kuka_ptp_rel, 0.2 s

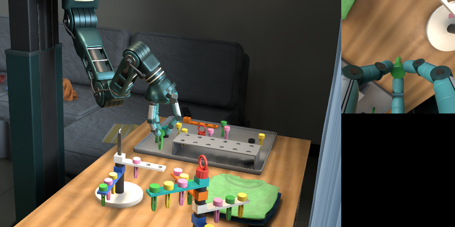R joints 42 48 91 34 -105 144, 518 -308 173, 6 -3 -100, -97 -22 -5, 18, tips 0 -18 152, 15 9 152, -15 9 152. Torso joints 535. Base. Camera 965 -1640 702, -28 90 -32, 95 31 5

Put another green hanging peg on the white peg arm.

PTP_REL {A1 2.96, A2 5.91, A3 -11.43, A4 -0.41, A5 3.84, A6 -2.94}
GRIP(3.4)
